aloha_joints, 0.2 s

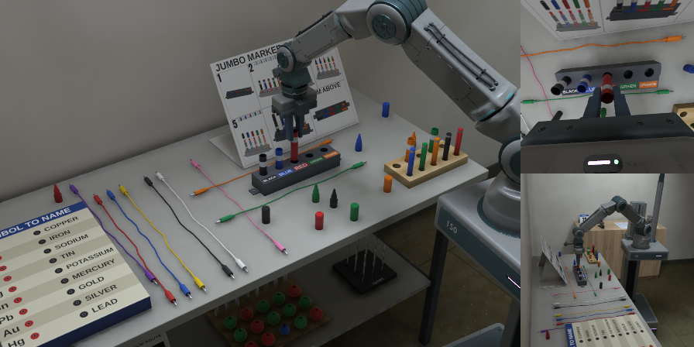R joints 56 49 -16 82 16 52 7, 306 -546 126, 0 1 -100, -99 -12 0, 19. Torso joints 549. Base. Camera 1008 775 1055, -34 -74 -58, -90 43 -2
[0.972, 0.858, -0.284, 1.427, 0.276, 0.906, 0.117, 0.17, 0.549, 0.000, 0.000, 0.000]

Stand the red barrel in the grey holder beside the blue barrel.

[0.975, 0.873, -0.280, 1.429, 0.280, 0.889, 0.113, 0.00, 0.549, 0.000, 0.000, 0.000]
